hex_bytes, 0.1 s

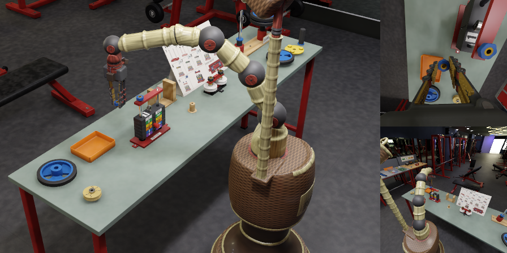R -315 1239 1989, 0 100 0, 91 0 -41, 31. Base. Camera 1463, 1 57 82, 100 -1 0

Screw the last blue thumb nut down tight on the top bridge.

8B48AA75B8037FE5E6CF6800800800
